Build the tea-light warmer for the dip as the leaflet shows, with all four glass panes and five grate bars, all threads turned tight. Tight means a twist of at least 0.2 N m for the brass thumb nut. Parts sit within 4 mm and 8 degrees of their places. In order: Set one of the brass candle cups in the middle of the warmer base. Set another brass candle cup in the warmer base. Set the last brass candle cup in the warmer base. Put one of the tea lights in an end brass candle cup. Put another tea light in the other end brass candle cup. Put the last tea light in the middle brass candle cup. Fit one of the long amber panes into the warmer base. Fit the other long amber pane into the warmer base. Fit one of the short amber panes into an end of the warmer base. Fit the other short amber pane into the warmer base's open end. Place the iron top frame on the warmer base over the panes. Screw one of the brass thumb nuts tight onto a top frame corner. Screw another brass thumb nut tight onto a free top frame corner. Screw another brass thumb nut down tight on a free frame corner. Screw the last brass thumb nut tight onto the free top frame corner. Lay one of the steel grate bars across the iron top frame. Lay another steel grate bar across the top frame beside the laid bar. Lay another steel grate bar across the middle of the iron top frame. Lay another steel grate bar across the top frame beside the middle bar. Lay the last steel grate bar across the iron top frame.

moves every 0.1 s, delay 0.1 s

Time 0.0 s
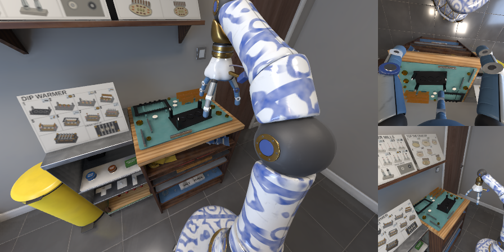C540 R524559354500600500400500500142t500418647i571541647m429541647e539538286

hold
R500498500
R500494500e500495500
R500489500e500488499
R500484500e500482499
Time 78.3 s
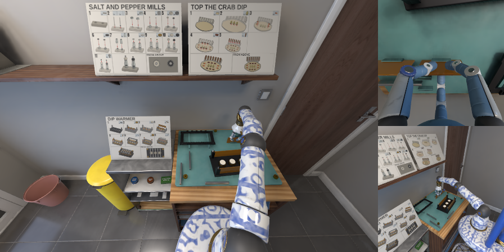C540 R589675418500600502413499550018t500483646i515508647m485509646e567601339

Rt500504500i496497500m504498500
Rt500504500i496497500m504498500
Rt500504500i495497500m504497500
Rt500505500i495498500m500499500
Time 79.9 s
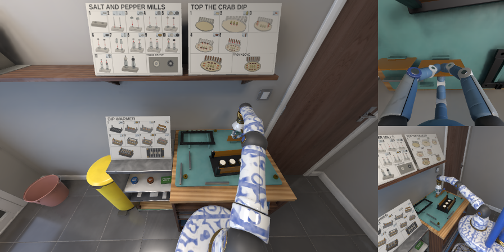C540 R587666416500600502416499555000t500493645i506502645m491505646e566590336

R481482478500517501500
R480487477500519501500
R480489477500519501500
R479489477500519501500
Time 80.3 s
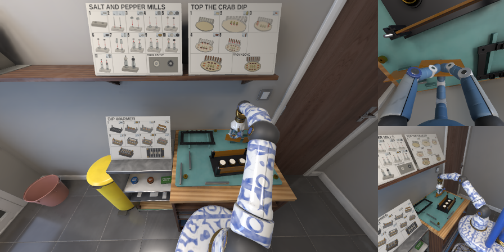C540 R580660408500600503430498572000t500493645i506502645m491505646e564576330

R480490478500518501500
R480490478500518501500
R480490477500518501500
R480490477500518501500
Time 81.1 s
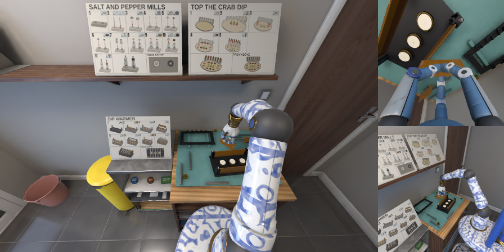C540 R563652389500600505478495597000t500493645i506502645m491505646e552554314

R480490478500518501500
R480491478500518502500
R480492477499518502500
R480493477499518501500
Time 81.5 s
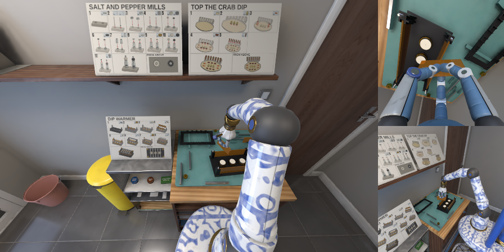C540 R554648380500600506505494600000t500493645i506502645m491505646e546547305

R480496479500518501500
R481502479500518502500
R483509480500516502500
R488514486500511501500
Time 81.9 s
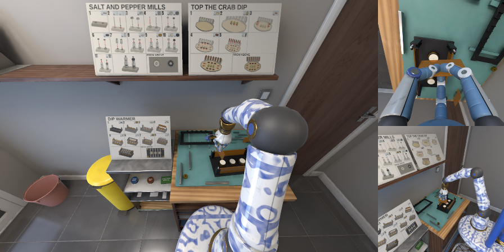C540 R545647371499600507532494595000t500493645i506502645m491505646e541542298

R494516494500505500500
R498511498
hold
hold
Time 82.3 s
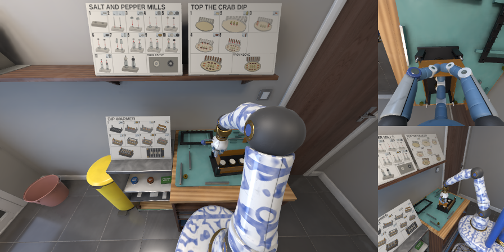C540 R542653367500600507542494591000t500493645i506502645m491505646e540542297

hold
R499504500500503498500
R498508499500505495500
R498508499500504496500
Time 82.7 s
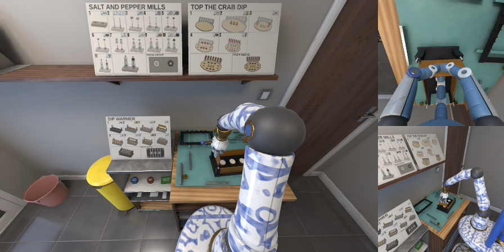C540 R542653367501600507543493590000t500493645i506502645m491505646e539542298

R499505500
R500504499
R500504498
R500505500497500500500
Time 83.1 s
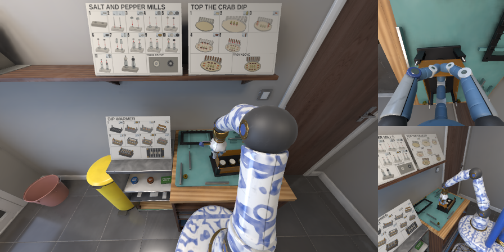C540 R541656367504600507546492589000t500493645i506502645m491505646e538543299

R500506502494500499500
R500509503
R500512501498500500500
R500516500
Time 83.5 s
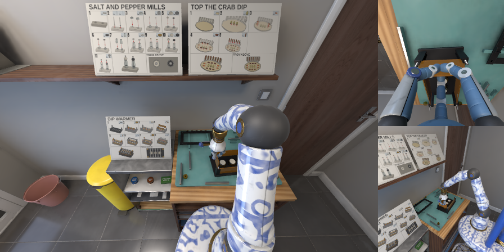C540 R541659367505600501546496589000t500493645i506502645m491505646e538545303

R500519501
R500520501
R500518500499500500500
R500514500
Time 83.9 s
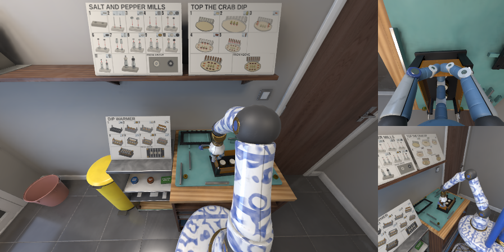C540 R541667367505600501546497589000t500493645i506502645m491505646e538548308

R500509500
R500504500
hold
hold
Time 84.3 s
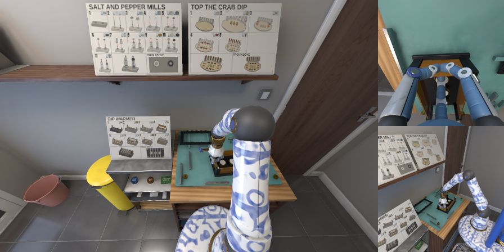C540 R541671367505600500546498589000t500492645i506502645m491505646e538550311

Rt500508496i488494493m513492493
Rt500499500i499500500m501500500
Ri501500500m499500500
Rt500499500i501501500m499501500
R500501500t500499499i501501499m499501499
Rt500498499i502502499m498501499
Rt500491500i509506500m494503499
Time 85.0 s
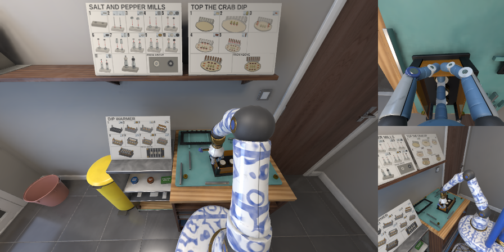C540 R541671367505600500546498589004t500490646i508502646m489507647e538550311

Rt500489501i511508501m494503500
Rt500493501i507506501m496502500
Rt500498501
R500494500
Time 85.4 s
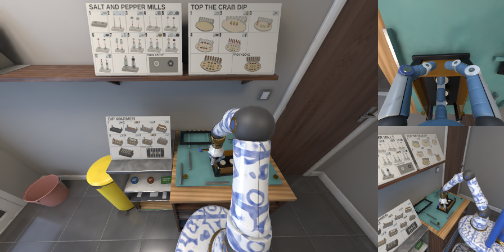C540 R541671367505600500546498589022t500480646i517509646m484510646e538550311

R500484500
R505475503500497500500
R514470509501492499500
R524474515501487499500
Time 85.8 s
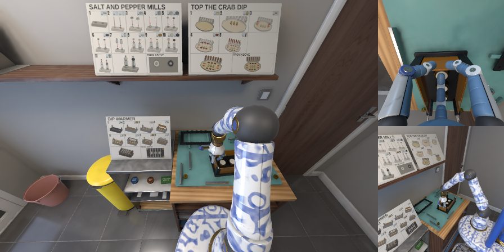C540 R542666368505600500544498590022t500481647i517510646m484510646e538548308

R530485519501483499500
R532494521501482499500e520507508
R532500521501482499500
R533502522501481498500
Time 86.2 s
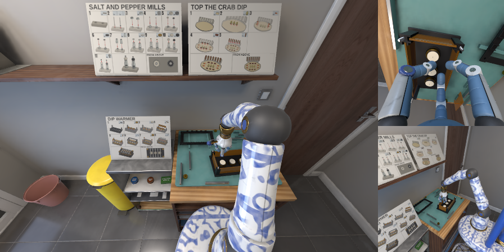C540 R554658375506600503523496597022t500481647i517510646m484510646e544548308

R534503522502481498500
R533504521502481498500
R533504521502481498500
R533504521502482497500
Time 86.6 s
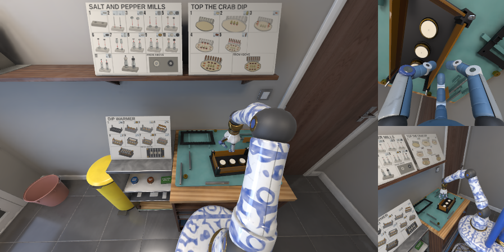C540 R568659384506600506495494600022t500481647i517510646m484510646e553553313

R533503522502482497500
R533503521502481497500
R533504521501481497500
R532504521501481497500
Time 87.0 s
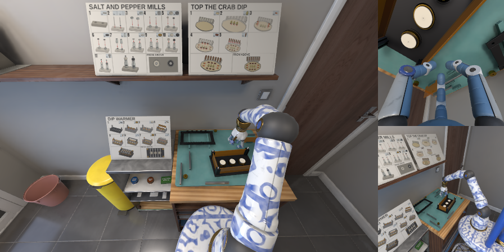C540 R582661393508599510468493594022t500481647i517510646m484510646e561560318

R533504522502481497500
R533503521502482497500
R534503521502482496500
R532504522502482496500
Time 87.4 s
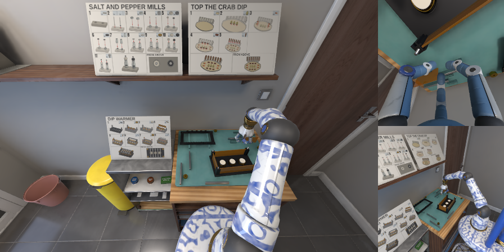C540 R598663404508599513440494580022t500481647i517510646m484510646e572572323

R532504521501482496500
R533504522501481496500
R533505522501482496500
R528508518502484496500
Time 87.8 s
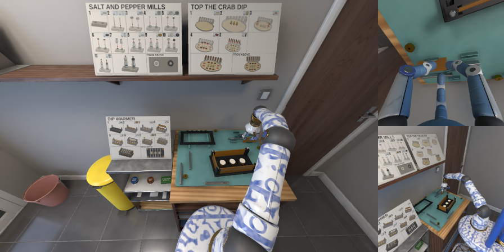C540 R612664413509598516420497561022t500481647i517510646m484510646e578588329

R519513513502489497500
R511511507501494498500
R504506504
hold
